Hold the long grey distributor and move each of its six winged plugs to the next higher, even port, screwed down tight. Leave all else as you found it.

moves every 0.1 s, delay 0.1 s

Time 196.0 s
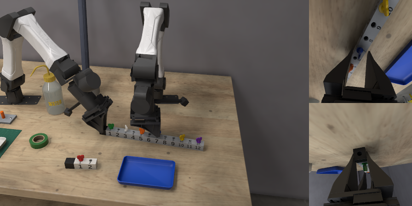C535 R457670462565575487520500598025 L503668449497600500504500400016

hold
hold
L500500500500496500500
L500500499500476500500
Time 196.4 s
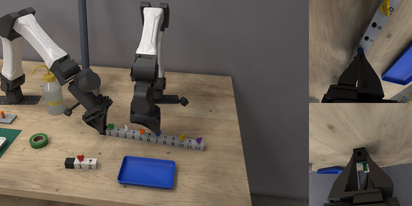C535 R457670462565575487520500598025 L503668450497600500505500400002

L499500499501452500500
L499499499501437500500
L499499499502431500500
L499499499501430501500
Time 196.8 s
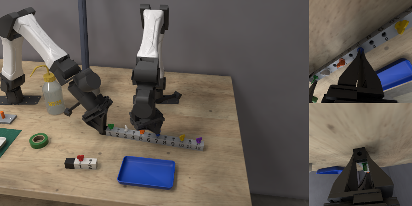C535 R457670462565575487520500598025 L503667450497600500568502427002

L499499499501430501500
L500499499501430501500
L501499499502431501500
L501499499502431501500
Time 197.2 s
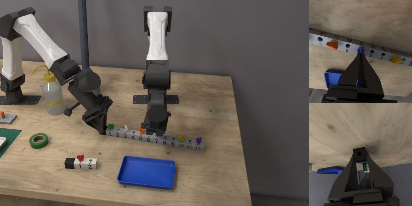C535 R457670462565575487520500598025 L503667449497600499600503509002

L501499499502431500500
L501500500502431501500
L501500500502431501500
L500500500502431501500
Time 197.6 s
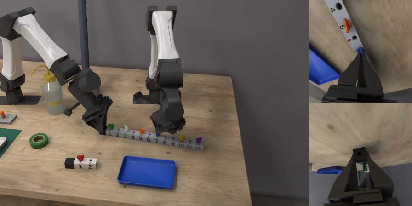C535 R457670462565575487520500598025 L504667449497600498555503583002

L499499500502435500500
L500500500501456500500
L500500500501479500500
hold
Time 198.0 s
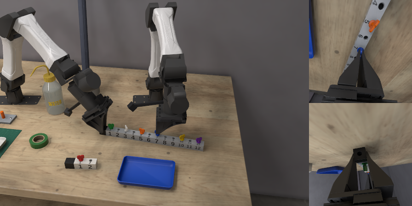C535 R457670462565575487520500598025 L504667449498600499498501600002

hold
L500497500
L501495500
L502494500
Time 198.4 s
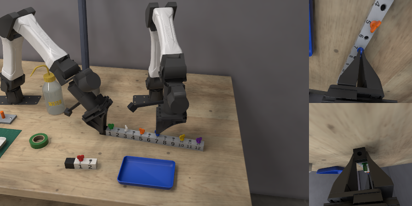C535 R457670462565575487520500598025 L504666449498600499497501600002

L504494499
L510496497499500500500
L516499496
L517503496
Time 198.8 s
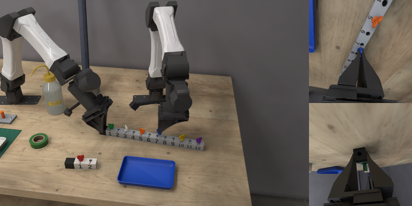C535 R457670462565575487520500598025 L507665448498600498497502600002

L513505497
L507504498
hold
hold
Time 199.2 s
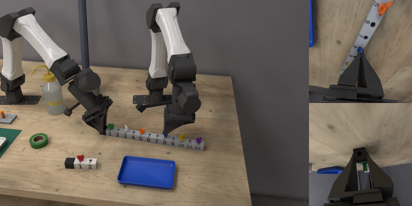C535 R457670462565575487520500598025 L511666448498600498497501600002

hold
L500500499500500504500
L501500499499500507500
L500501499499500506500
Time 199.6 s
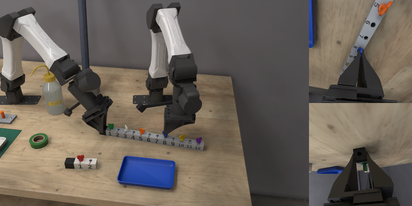C535 R457670462565575487520500598025 L511666447494600498496501600002

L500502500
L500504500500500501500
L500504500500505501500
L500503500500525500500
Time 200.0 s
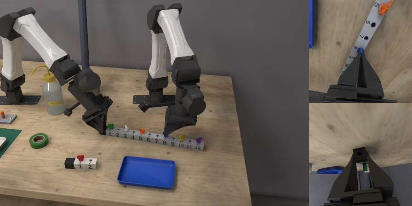C535 R457670462565575487520500598025 L511667447491600498497502600002

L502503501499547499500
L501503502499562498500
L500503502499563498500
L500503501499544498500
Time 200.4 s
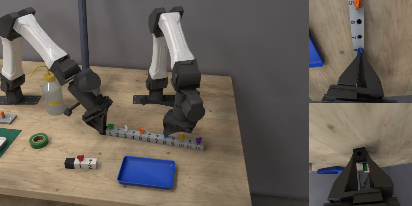C535 R457670462565575487520500598025 L510667448492600502561503579002

L501502501500521499500
hold
hold
L500500500500500500500
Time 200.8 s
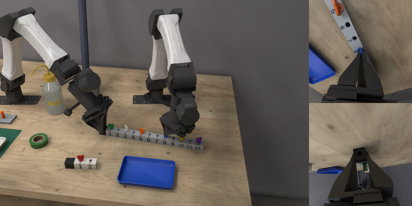C535 R457670462565575487520500598025 L510667448492600503574503568002

hold
hold
hold
L500501500500500500530
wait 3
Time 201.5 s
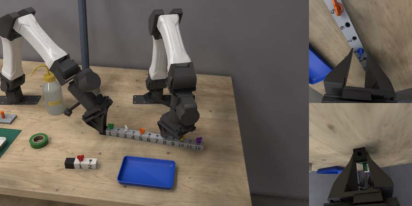C535 R457670462565575487520500598025 L510667448492600503574503568032

L500500500
L501500500498501498500
L501500499495501495500
hold
hold
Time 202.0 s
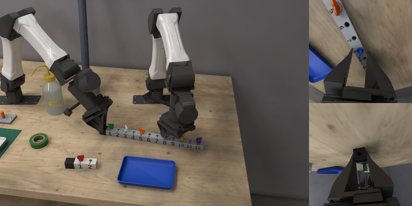C535 R457670462565575487520500598025 L511667448497600499574503567032

hold
L500499500499502499468
L500499499499508499500
L500500498499528499500
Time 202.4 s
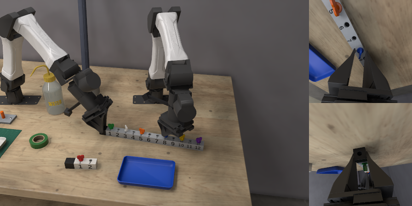C535 R457670462565575487520500598025 L510667448497600499577503564003

L501501498499550499500
L501501498498564499500
L501501498497568499500
L500501499497569499500
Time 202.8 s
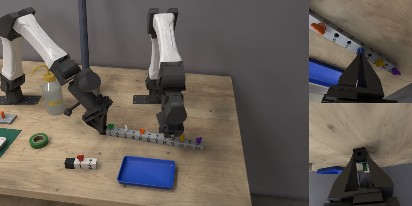C535 R457670462565575487520500598025 L511667448497600499600503497002

L500502499498569499500
L500502499498569499500
L499501499498569500500
L500501499498568500500
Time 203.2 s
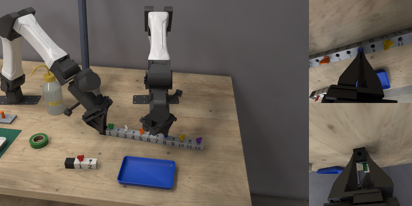C535 R457670462565575487520500598025 L511667448497600499560501420002

L501501499498564500500
L500501499498545500500
hold
hold
